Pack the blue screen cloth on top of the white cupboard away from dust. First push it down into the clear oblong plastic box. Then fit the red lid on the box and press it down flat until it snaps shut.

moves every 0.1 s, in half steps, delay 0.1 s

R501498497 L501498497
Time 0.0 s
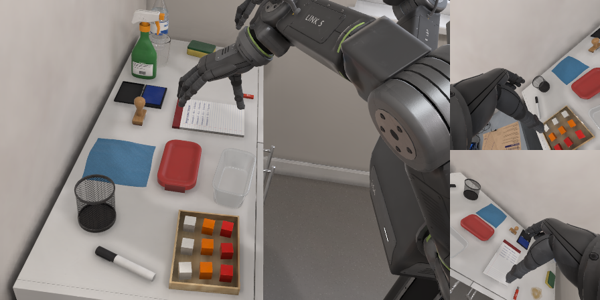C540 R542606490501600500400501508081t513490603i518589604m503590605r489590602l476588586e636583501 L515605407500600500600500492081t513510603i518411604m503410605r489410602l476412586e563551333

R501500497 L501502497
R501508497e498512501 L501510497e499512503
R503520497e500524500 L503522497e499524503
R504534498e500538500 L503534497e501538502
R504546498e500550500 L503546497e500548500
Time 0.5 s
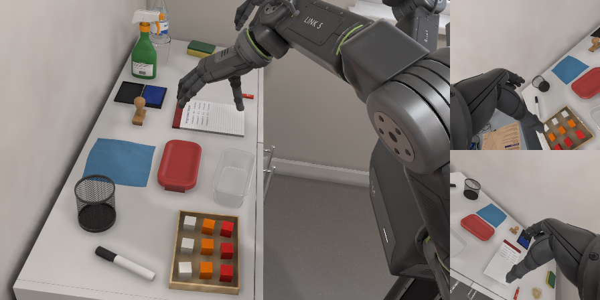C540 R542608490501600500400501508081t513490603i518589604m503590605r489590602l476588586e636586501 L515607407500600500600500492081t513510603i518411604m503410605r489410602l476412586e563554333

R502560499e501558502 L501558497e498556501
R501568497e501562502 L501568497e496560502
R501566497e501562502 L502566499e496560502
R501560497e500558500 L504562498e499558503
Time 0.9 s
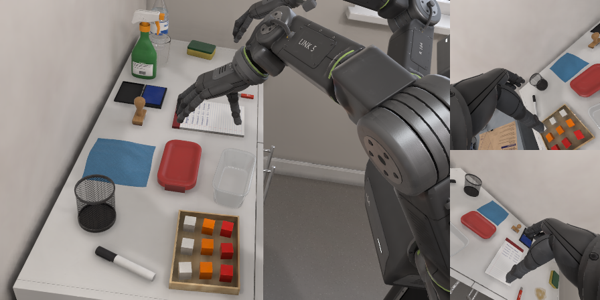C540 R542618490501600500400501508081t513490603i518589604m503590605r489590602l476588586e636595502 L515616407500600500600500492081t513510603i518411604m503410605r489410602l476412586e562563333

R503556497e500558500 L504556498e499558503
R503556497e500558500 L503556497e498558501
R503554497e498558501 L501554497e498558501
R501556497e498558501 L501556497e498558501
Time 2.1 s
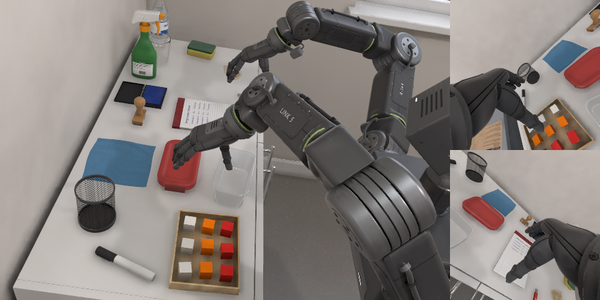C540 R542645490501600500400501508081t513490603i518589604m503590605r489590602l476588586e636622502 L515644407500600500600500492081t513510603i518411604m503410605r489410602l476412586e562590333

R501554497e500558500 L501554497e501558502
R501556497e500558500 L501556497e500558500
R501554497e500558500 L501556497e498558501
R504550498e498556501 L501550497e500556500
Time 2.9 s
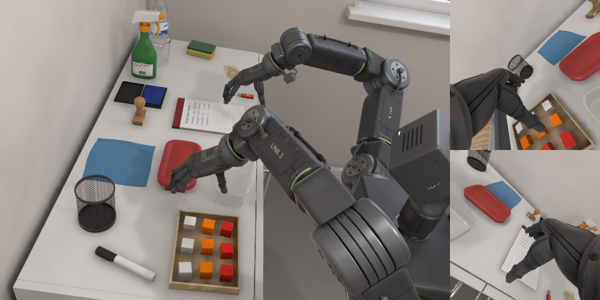C540 R542660490501600500400501508081t513490603i518589604m503590605r489590602l476588586e636637501 L515659407500600500600500492081t513510603i518411604m503410605r489410602l476412586e563606333

L501502497
hold
hold
hold
R474504485 L500498478
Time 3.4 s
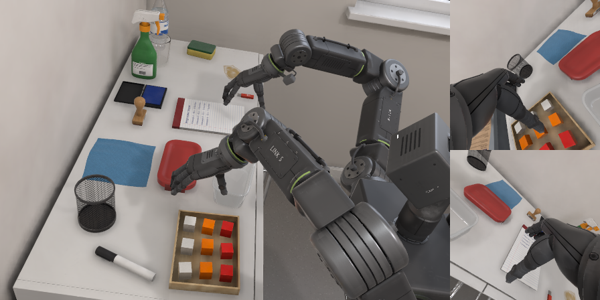C540 R542661490501600500400501508081t513490603i518589604m503590605r489590602l476588586e636637501 L515659407500600500600500492081t513510603i518411604m503410605r489410602l476412586e563606333

R445510471503500501500 L500496457
R413514456 L496494437
R393518444e403438484 L495494429
R380520439502498504500e392426468 L496494426
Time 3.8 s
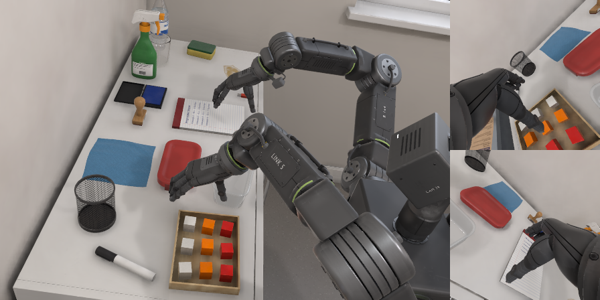C540 R531662485501600501400501508081t513490603i518589604m503590605r489590602l476588586e626632501 L514659399500600500600500492081t513510603i518411604m503410605r489410602l476412586e563605325

R375522437502498504500 L496494426
R374522435 L496494426e513502436
R374522435502498504500 L495494424e513504436
R373522433502498506500 L495494424e516504437
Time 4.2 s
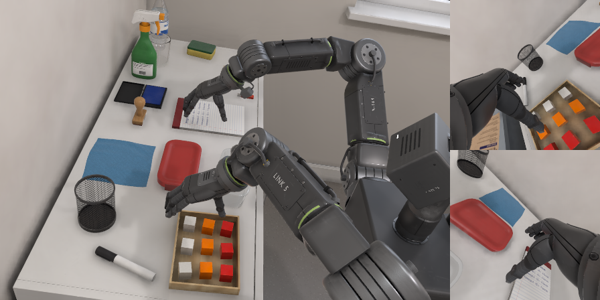C540 R512666475501600502400501507081t513490603i518589604m503590605r489590602l476588586e607620493 L513658388500600500600500492081t513510603i518411604m503410605r489410602l476412586e565606315

R373524433e369486450 L496492426
R372524431502498506500e367514459 L497494428
R371524434502498506500e365536466 L498494432
R372522436e366550464 L499496451
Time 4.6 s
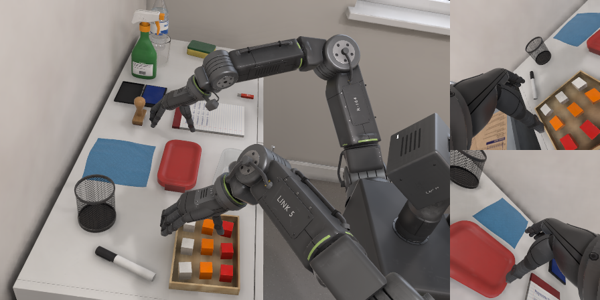C540 R492669465500600504400499506081t513490603i518589604m503590605r489590602l476588586e587619486 L513657377500600500600500492081t513510603i518411604m503410605r489410602l476412586e567607305

R375522437502498504500e372556455
R385522441502498504500e386552447
R402520449e403550447 L500498496
R434512464502500504500e435536462
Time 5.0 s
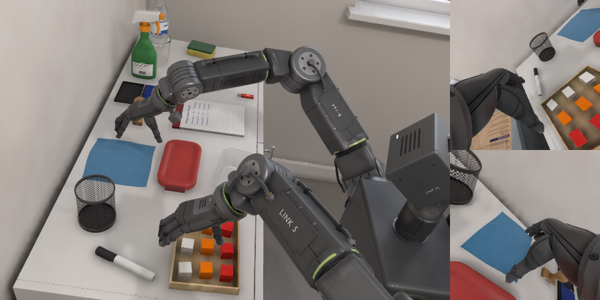C540 R473673456499600505400499505081t513490603i518589604m503590605r489590602l476588586e568627478 L512657373500600500600500492081t513510603i518411604m503410605r489410602l476412586e568608302

R464506480
hold
hold
hold
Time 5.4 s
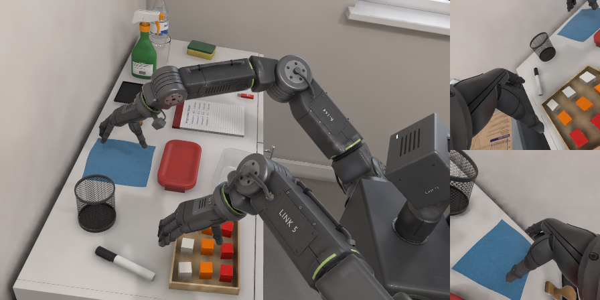C540 R468674454498600505400498506081t513490603i518589604m503590605r489590602l476588586e564630476 L512657373500600500600500492081t513510603i518411604m503410605r489410602l476412586e568608302

L502500499
hold
hold
R504496498 L504498498
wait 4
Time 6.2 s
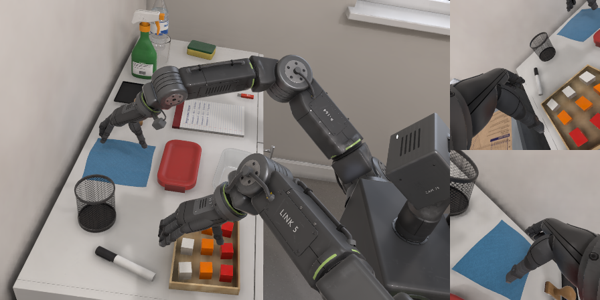C540 R468673454498600505400498506081t513490603i518589604m503590605r489590602l476588586e564630476 L513657373500600500600500492081t513510603i518411604m503410605r489410602l476412586e568608302

R497520499
R493540499
R489562500
R489572500
R491566499
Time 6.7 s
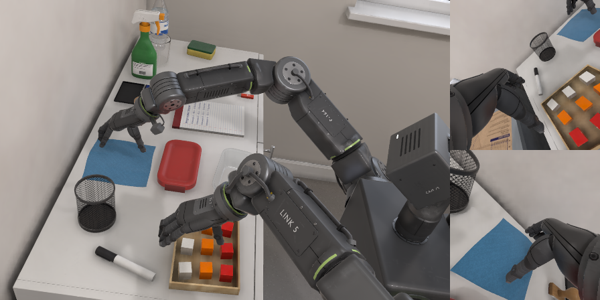C540 R467680454498600505400498506081t513490603i518589604m503590605r489590602l476588586e562632476 L513657373500600500600500492081t513510603i518411604m503410605r489410602l476412586e568608302

R496556500
R499546498
R502540499
R502528499
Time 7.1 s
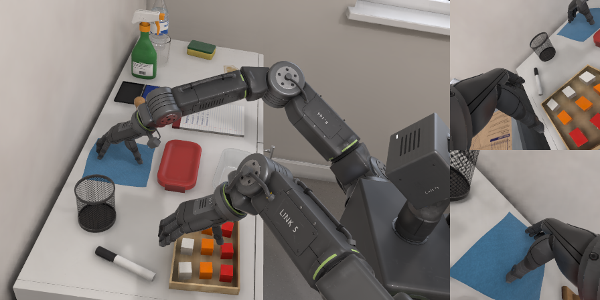C540 R466689454498600505400498506081t513490603i518589604m503590605r489590602l476588586e560635476 L513657373500600500600500492081t513510603i518411604m503410605r489410602l476412586e568608302

R502516499
hold
hold
hold
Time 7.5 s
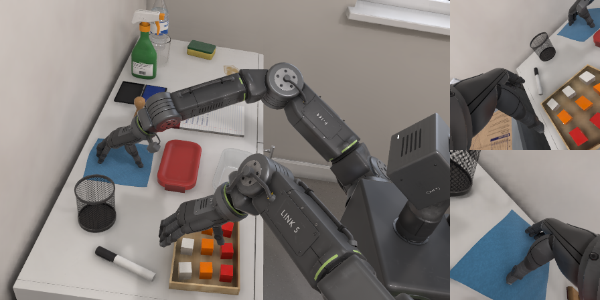C540 R466690453498600505400498506081t511489603i518589604m503590605r489590602l476588586e560636476 L513657373500600500600500492081t513510603i518411604m503410605r489410602l476412586e568608302

R503508501t502501501
Rt502504501i500498501m500497500r500497500l500498501
R503506501t502509502i500492501m500491500r500492500l500494503
Rt501514502i500488501m500487500r500488500l500492504
R501506502t501518502i500487501m500487501r500488500
Ri500488500m500487500r500488500l500494503
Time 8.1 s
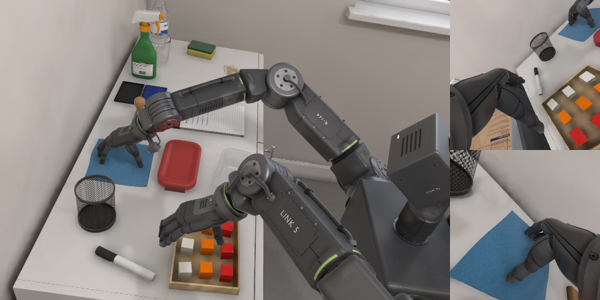C540 R466690453498600505400498506076t511492603i518580605m503581605r490580602l476582589e560635476 L513657373500600500600500492081t513510603i518411604m503410605r489410602l476412586e568608302

Rt502515501i500488500m500488500r500489500l501491502
Rt502514501m500495500r500495500l501490502
Ri500496500m500495500r500496500
Rt502507500i500497500l500497500
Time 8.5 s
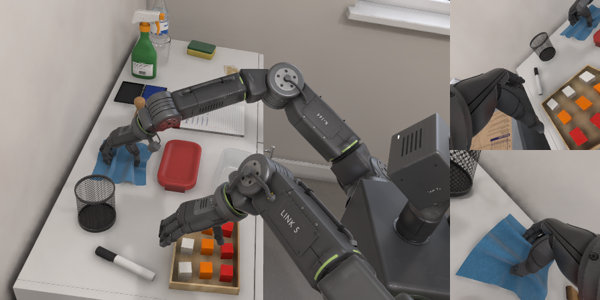C540 R466690454498600505400498506055t510502604i518568605m503569605r490569602l477571592e560635476 L513657373500600500600500492081t513510603i518411604m503410605r489410602l476412586e568608302

Rt502505500
Rt502505500
Rt502507500
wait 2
Rt502508501
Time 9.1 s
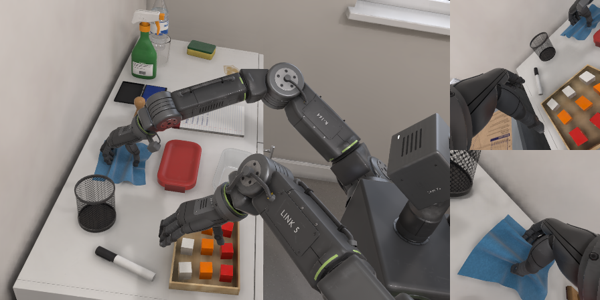C540 R466690454498600505400498506051t511504604i517567605m503567605r490568602l477569592e560635476 L513657373500600500600500492081t513510603i518411604m503410605r489410602l476412586e568608302

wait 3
Rt502506500
hold
Rt502502500
Rt503518499i500491499m500496499r500494500l500494500
Rt504534495i500483497m500491498r500493500l500493500
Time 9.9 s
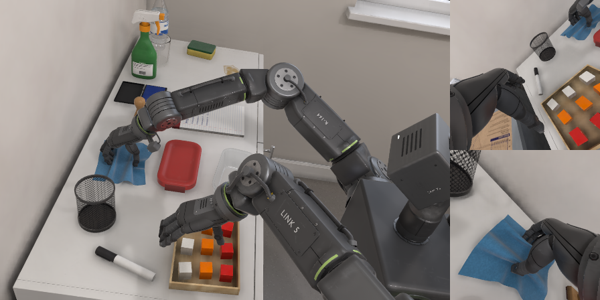C540 R466690454498600505400498506051t511503604i517567605m503567605r490568602l477569592e560635476 L513657373500600500600500492081t513510603i518411604m503410605r489410602l476412586e568608302

Rt505542490i500480495m500489497
Rt505540487i499482495m501488498r500493500l500493500
Rt504527487i499484495m501487498r500490500l500490500
R504498500i499485495m500488498r500489500l500490500
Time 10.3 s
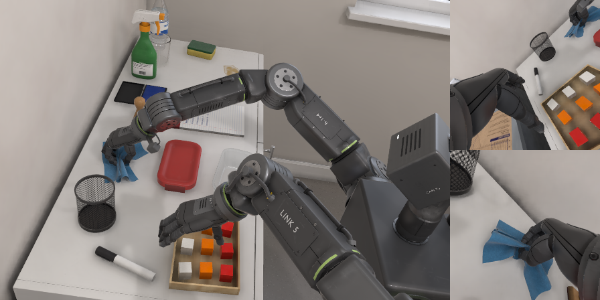C540 R466691454498600505400498506001t513538598i517549602m504554602r490559602l477560592e560636476 L512657373500600500600500492081t513510603i518411604m503410605r489410602l476412586e568608302

R509476501t504518490i500484494m500490498r500491500l500491500
R515448500t504520489i501482493m500489497r500493500l500494500
R523408499t505521487i501480492m501489496r500495500l500495500
R533378497t504523486i499479491m501488496r500495500l500495500
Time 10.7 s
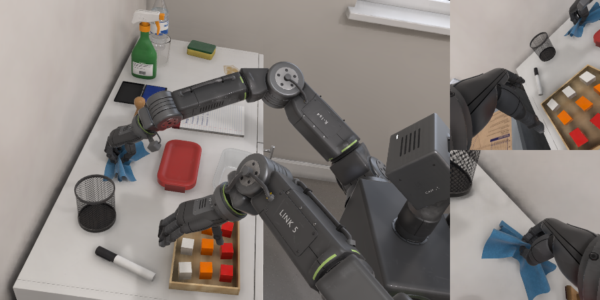C540 R467687454498600505400497506000t513538599i516548604m503549604r490548603l477550592e562633477 L512657373500600500600500492081t513510603i518411604m503410605r489410602l476412586e568608302

R542364496t505524485i501478490r500496500l500495500
R553362493t505525484i500477489m501488495r500496500
R575378487499498498500t504526483i499477489m500487494r500496499l500497500
R598398481499496498500t504527483i498476489l500498500
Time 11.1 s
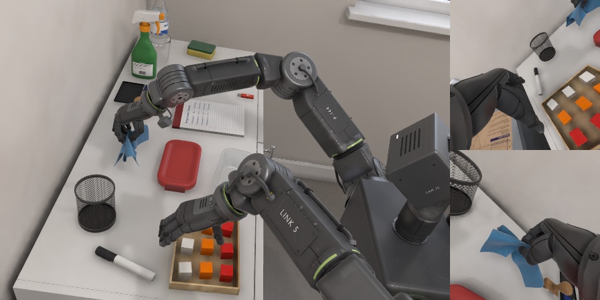C540 R473666453497600505400497506000t514537600i518547605m505548605r489543603l477544592e569625478 L513657373500600500600500492081t513510603i518411604m503410605r489410602l476412586e568608302

R619430475497494499500i498476488m500487494l500498500e581472545
R636458473497494499500t504529482i498475488m501487494r500498500l500498500
R643482470497494497500r500498500l500498500
R647496468496494495500i497475487m499487494l500498500
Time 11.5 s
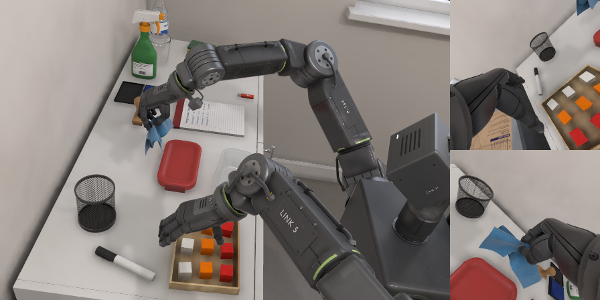C540 R491655450497600504400497503000t514537601i518547606m505545605r489540602l477542592e583621485 L513657373500600500600500492081t513510603i518411604m503410605r489410602l476412586e568608302

R649502467496494495500t504529481i497473487r500498500
R649504467496492495500t505530481m501487494
R651504467i497472486e592508536
R646504466496492495500t505531479i496471485e595502526
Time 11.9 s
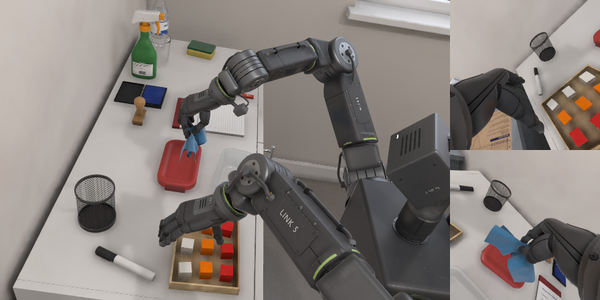C540 R514655445498600502400498500000t514538601i519547607m502541605r489538602l477540592e598623493 L513657373500600500600500492081t513510603i518411604m503410605r489410602l476412586e568608302

R634504469m502488493e591500517
R614504473496494495500e580498511
R579504481498496496500e555498503
Rt504532478m502488493
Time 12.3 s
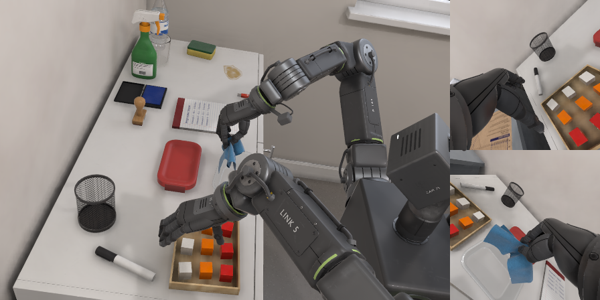C540 R534656440498600501400498496000t514538602i519547607m502541605r489538602l477540592e611623496 L513657373500600500600500492081t513510603i518411604m503410605r489410602l476412586e568608302

hold
R506500498
hold
hold
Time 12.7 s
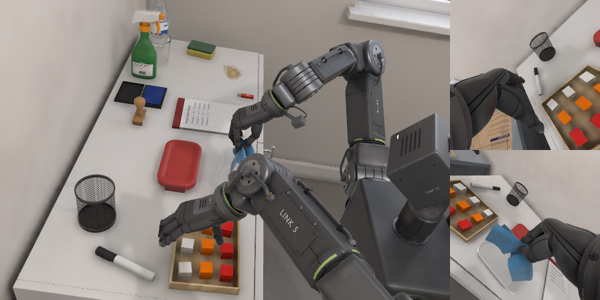C540 R538656440500600500400500496000t514538602i519547607m503541605r489538602l477540592e613622496 L512657373500600500600500492081t513510603i518411604m503410605r489410602l476412586e568608302

hold
hold
hold
hold
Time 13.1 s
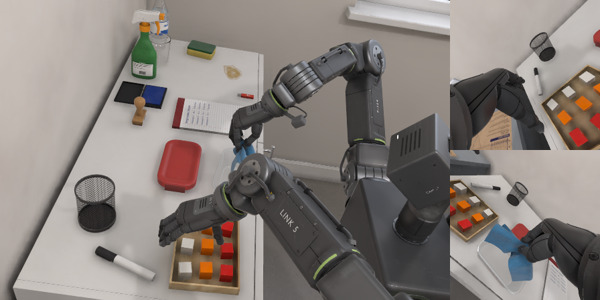C540 R538656440500600500400500496000t514538602i519547607m503541605r489538602l477540592e613622496 L513657373500600500600500492081t513510603i518411604m503410605r489410602l476412586e568608302

hold
hold
hold
hold
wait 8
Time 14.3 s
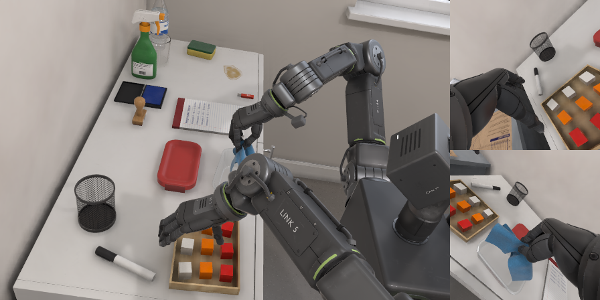C540 R538656440500600500400500496000t514538602i519547607m503541605r489538602l477540592e613622496 L513657373500600500600500492081t513510603i518411604m503410605r489410602l476412586e568608302

hold
hold
hold
hold
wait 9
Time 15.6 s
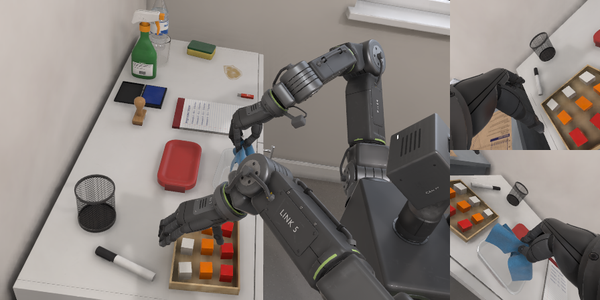C540 R538656440500600500400500496000t514538602i519547607m503541605r489538602l477540592e613622496 L513657373500600500600500492081t513510603i518411604m503410605r489410602l476412586e568608302

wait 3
R502502499500498500500
R502524499500490500500
R504550498500480500500
R504576500500472500500
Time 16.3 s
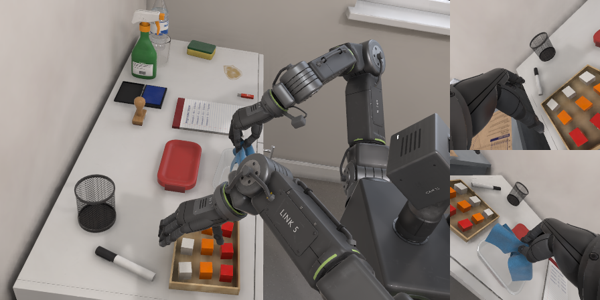C540 R538658440500600500400500493000t514538602i519547607m503541605r489538602l477540592e612624497 L513657373500600500600500492081t513510603i518411604m503410605r489410602l476412586e568608302

R504586500500466500500
R506582500500462500500
R506570500500460500500
R506548500500456500500
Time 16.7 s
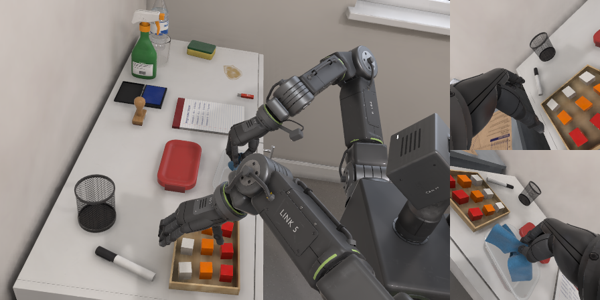C540 R538671440500600500403500475000t514538602i519547607m503541605r489538602l477540592e611634503 L513657373500600500600500492081t513510603i518411604m503410605r489410602l476412586e568608302

R507530501500454500500
R507516501500452500500
R507510501498450501500
R505508502498450501500
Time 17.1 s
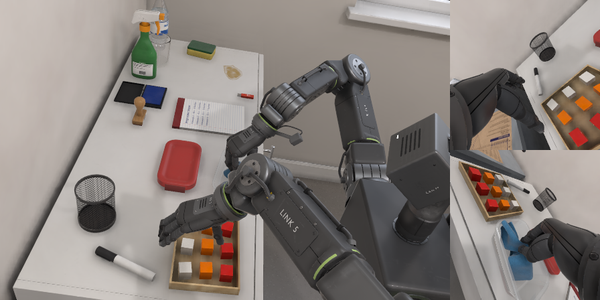C540 R539676440500600500412500452000t514538602i519547607m503541605r489538602l477540592e611641506 L513657373500600500600500492081t513510603i518411604m503410605r489410602l476412586e568608302

R505508502500450500500i495470484
R505508502500450500500
R507508501500450500500
R507508501500450500500
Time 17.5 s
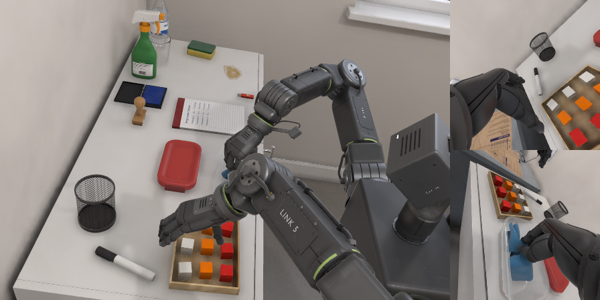C540 R540678441500600500429500430000t514538602i519547607m503541605r489538602l477540592e610645507 L513657373500600500600500492081t513510603i518411604m503410605r489410602l476412586e568608302

R507508501500450500500
R507508501501450502500
R507508501500450500500
R507516501500452500500
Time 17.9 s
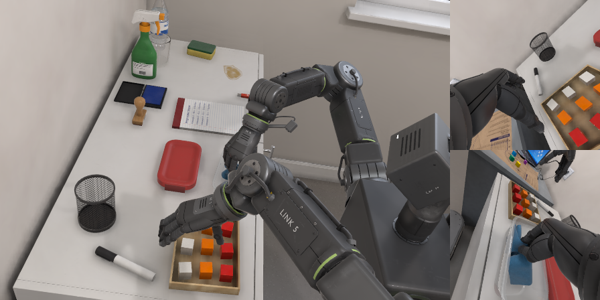C540 R541679441500600500450500413000t514538602i519547607m503541605r489538602l477540592e608646507 L513657373500600500600500492081t513510603i518411604m503410605r489410602l476412586e568608302

R504524500500458500500
R504538500500470500500
R504546498t504531480i495471485r500501500
R504538498t502521488i497480491m501495496r499506501l499505501
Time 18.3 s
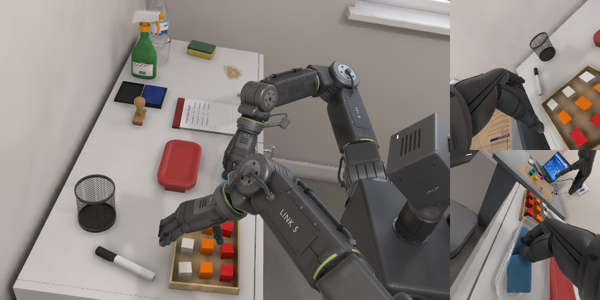C540 R541683442500600499470499405000t514538602i520547607m503541605r489538602l477540592e605647507 L513657373500600500600500492081t513510603i518411604m503410605r489410602l476412586e568608302

Rt499499499i498498497m500509499r499515502l498514501
Rt498482502i499512499m500518500r500520501l499519500
Rt498478503i500513498m500518500r500514500l500516499
Rt499478503i500515499m500514501r501507499l501509499
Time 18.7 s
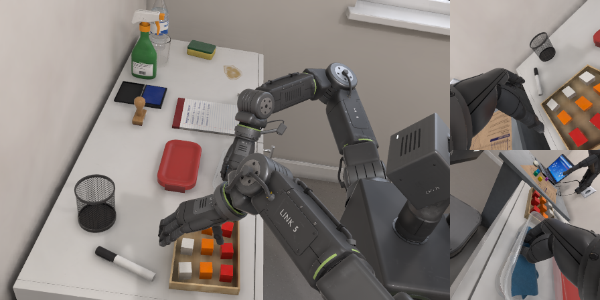C540 R541687442500600499472499404009t513531602i518552606m503552605r489554603l475555593e605648507 L513657373500600500600500492081t513510603i518411604m503410605r489410602l476412586e568608302

Rt500491501i500506499m500506500r501505499l501505499
Rt500498500i500501500m500501500
Rl501502500
Rt500501500
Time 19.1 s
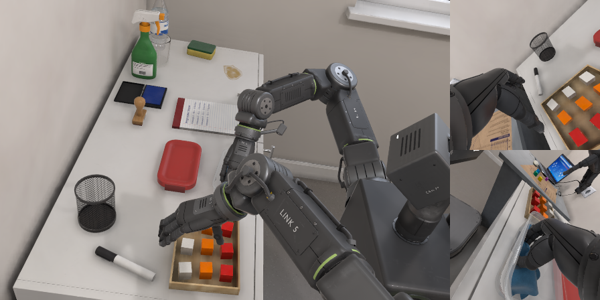C540 R541687441500600499472499404032t513517604i518561605m503561605r490560602l476562592e605648507 L513657373500600500600500492081t513510603i518411604m503410605r489410602l476412586e568608302

hold
hold
R500474500
R500446500
R499416498501502502500
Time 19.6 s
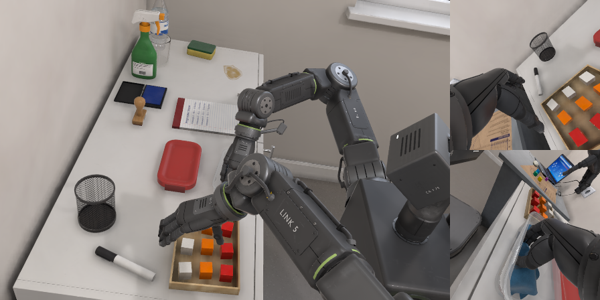C540 R541685442500600499472499404031t513518604i518561605m503561605r490561602l477563592e605647507 L512657373500600500600500492081t513510603i518411604m503410605r489410602l476412586e568608302

R497402499501504502500t500498500i500503500m500503500r500503500l500503500
R487412501501516502500
R474432506500528500500t500497500m500503500r500503500l500503500
R463458509502540499500t500496500i500503500m500504500r500504500l500504500
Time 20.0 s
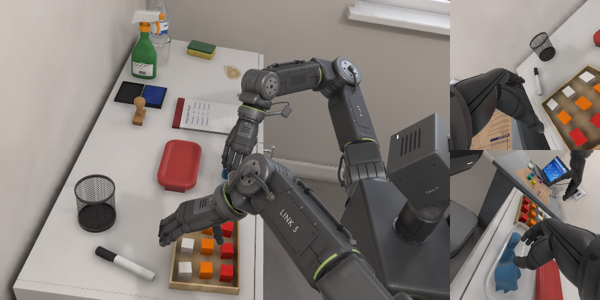C540 R539671442499600500466500406035t513516604i518563605m503564605r490564602l477565592e606641505 L513657373500600500600500492081t513510603i518411604m503410605r489410602l476412586e568608302

R457476511502546499500t500497500m500502500r500503500l500502500e494478491
R455488512503548501500t500494500i500505500m500505500r500505500l500505500
R453494513501550502500t500498500i500502500m500502500r500502500l500502500
R453496513501550502500t500494500i500506500m500506500r500506500l500505500
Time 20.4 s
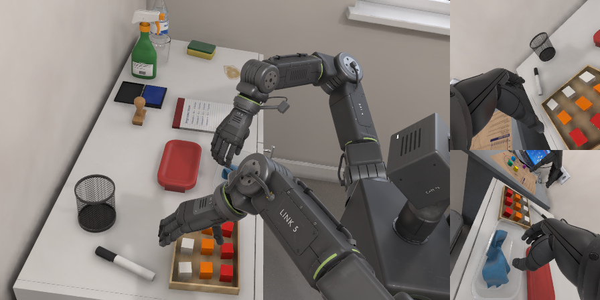C540 R532668444500600501443501418044t512511604i518568605m503568605r490568602l477570592e605637504 L513657373500600500600500492081t513510603i518411604m503410605r489410602l476412586e568608302

R453498511501550502500t500498500i500502500m500502500r500502500l500502500
R453498511502550504500t500493500i500507500m500507500r500507500l501504500
R453498513502550504500t500498500i500502500m500501500r500501500l500501500
R453498513503550503500t500493500i500507500m500506500r500506500l500504499
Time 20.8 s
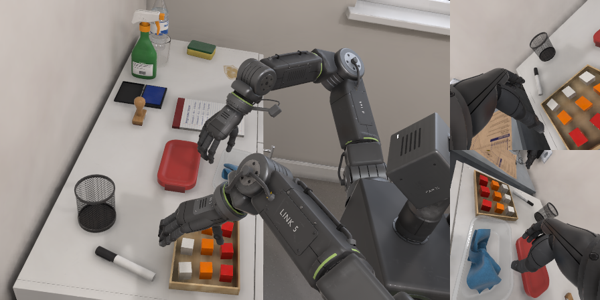C540 R524668446500600501423501436054t512506604i518573605m503573605r490573602l477574592e604632501 L513657373500600500600500492081t513510603i518411604m503410605r489410602l476412586e568608302

R453498513503550501500t500498500i500502500m500502500r500502500
R453498513503550501500t500493500i500507500m500507500r500507500l500507497
R453498513502550504500t500498500i500502500m500502500r500502500l500503499
R453498513502550504500t500493500i500507500m500507500r500507500l500506497
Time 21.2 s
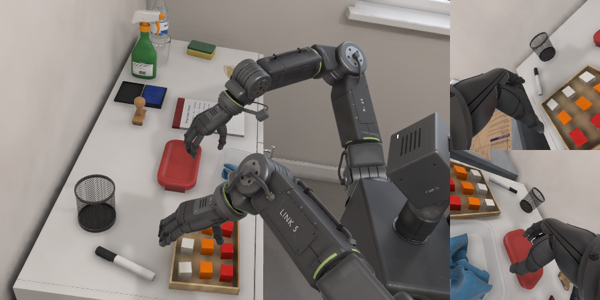C540 R517668448500600502409501459065t512501605i518579605m503578605r490578603l477580590e601625496 L513657373500600500600500492081t513510603i518411604m503410605r489410602l476412586e568608302

R453498513502550504500t500497500i500502500m500502500r500502500l500502499
R453498513503550501500t500493500i500507500m500508500r500508500l500505498
R453498511503550501500t500497500i500502500m500503500r500503499l499503499e467460455
R453498513503550503500t500493499i500506499m500508500r500508499l499507496e460472460
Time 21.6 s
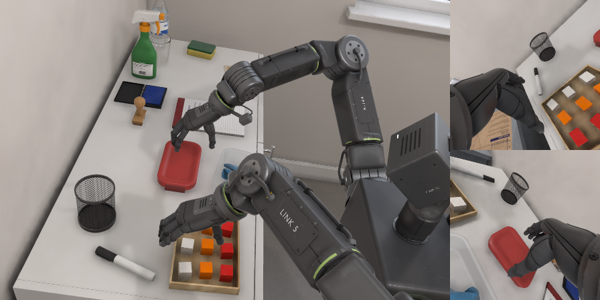C540 R509668451500600503401501486078t512494605i518585605m503584605r490585603l477582589e598618490 L513657373500600500600500492081t513510603i518411604m503410605r489410602l476412586e568608302

R455498512503548503500i500504499l499506497e459484467
R468498507502536504500e468492479
R482500503e479496487
hold
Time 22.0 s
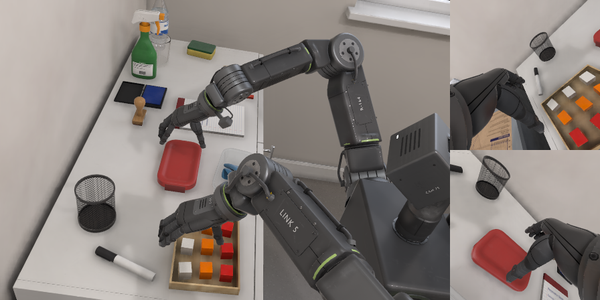C540 R503668452500600504400500507081t512490603i518589604m503589605r490590602l476588586e592616486 L512657373500600500600500492081t513510603i518411604m503410605r489410602l476412586e568608302

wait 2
R502498499
Rt501499500i500501500
Rt501494498i500507497m500504498r500502500
Rt500487493i500514492m500511494r500508496l500504498
